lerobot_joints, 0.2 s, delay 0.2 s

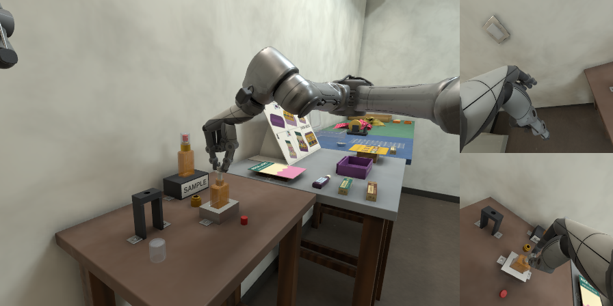R joints 53 80 -47 135 53 -91 90, 582 -345 126, 3 0 -100, 91 -41 3, 2, tips 16 35 134, 17 60 136, 7 48 73, -11 45 65. L joints 97 44 -58 99 70 -97 72, 690 53 319, 0 0 -100, -100 0 0, 104, tips 9 10 133, 25 -112 135, 6 -113 135, -11 -113 131. Torso joints 578. Camera 446 204 292, 19 -95 -24, -98 -20 1
{"right_j1.pos": 53.3, "right_j2.pos": 79.9, "right_j3.pos": -47.3, "right_j4.pos": 134.5, "right_j5.pos": 53.0, "right_j6.pos": -91.3, "right_j7.pos": 89.8, "right_grip.pos": 2, "right_thumb_x.pos": 16.0, "right_thumb_y.pos": 35.2, "right_thumb_z.pos": 134.4, "right_index_x.pos": 17.3, "right_index_y.pos": 59.6, "right_index_z.pos": 136.5, "right_middle_x.pos": 7.2, "right_middle_y.pos": 47.6, "right_middle_z.pos": 72.9, "right_ring_x.pos": -11.3, "right_ring_y.pos": 44.7, "right_ring_z.pos": 65.0, "left_j1.pos": 96.7, "left_j2.pos": 43.7, "left_j3.pos": -58.3, "left_j4.pos": 99.2, "left_j5.pos": 70.1, "left_j6.pos": -96.8, "left_j7.pos": 72.4, "left_grip.pos": 100, "left_thumb_x.pos": 8.8, "left_thumb_y.pos": 9.9, "left_thumb_z.pos": 133.1, "left_index_x.pos": 24.9, "left_index_y.pos": -112.4, "left_index_z.pos": 134.9, "left_middle_x.pos": 6.5, "left_middle_y.pos": -112.6, "left_middle_z.pos": 135.3, "left_ring_x.pos": -11.3, "left_ring_y.pos": -113.2, "left_ring_z.pos": 131.3, "t1.pos": 578.5}

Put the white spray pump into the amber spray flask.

{"right_j1.pos": 52.4, "right_j2.pos": 79.9, "right_j3.pos": -49.5, "right_j4.pos": 134.7, "right_j5.pos": 50.6, "right_j6.pos": -89.7, "right_j7.pos": 90.9, "right_grip.pos": 0, "right_thumb_x.pos": 17.0, "right_thumb_y.pos": 41.6, "right_thumb_z.pos": 132.7, "right_index_x.pos": 18.4, "right_index_y.pos": 52.3, "right_index_z.pos": 134.1, "right_middle_x.pos": 7.2, "right_middle_y.pos": 47.6, "right_middle_z.pos": 72.2, "right_ring_x.pos": -11.3, "right_ring_y.pos": 44.7, "right_ring_z.pos": 65.0, "left_j1.pos": 96.7, "left_j2.pos": 43.7, "left_j3.pos": -58.3, "left_j4.pos": 99.2, "left_j5.pos": 70.1, "left_j6.pos": -96.8, "left_j7.pos": 72.4, "left_grip.pos": 100, "left_thumb_x.pos": 8.8, "left_thumb_y.pos": 9.9, "left_thumb_z.pos": 133.1, "left_index_x.pos": 24.9, "left_index_y.pos": -112.4, "left_index_z.pos": 134.9, "left_middle_x.pos": 6.5, "left_middle_y.pos": -112.6, "left_middle_z.pos": 135.3, "left_ring_x.pos": -11.3, "left_ring_y.pos": -113.2, "left_ring_z.pos": 131.3, "t1.pos": 578.4}
